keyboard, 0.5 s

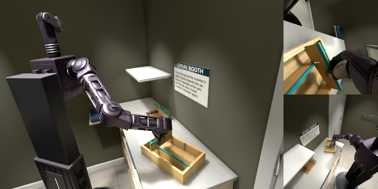R 62 560 757, 34 89 31, -67 0 74, 1, tips 12 33 105, 20 47 105, 5 46 106, -9 36 47, -19 36 43. Base. Camera 1510, -3 34 94, 100 9 0

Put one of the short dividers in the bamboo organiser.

> d1 f10 x1
